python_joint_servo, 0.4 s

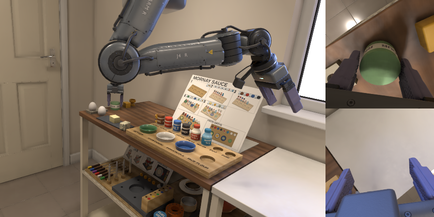R joints -31 4 0 138 2 -69 -3, 373 -263 295, 61 -4 -79, 5 -99 9, 94. L joints 6 74 -124 73 26 0 1, -83 612 32, 0 0 -100, 99 -15 0, 64. Torso joints 648. Base. Camera -137 -888 453, 22 94 -27, 98 -20 9
right.servo_j([-0.548, 0.070, -0.001, 2.411, 0.035, -1.205, -0.061])
right.gripper.move(0.094)
left.servo_j([0.109, 1.300, -2.160, 1.282, 0.460, -0.009, 0.010])
left.gripper.move(0.064)
torso.move(0.648)
base.move(0.000, 0.000, 0.000)

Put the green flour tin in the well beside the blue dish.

left.servo_j([0.113, 1.309, -2.159, 1.292, 0.457, -0.010, 0.004])
left.gripper.move(0.047)
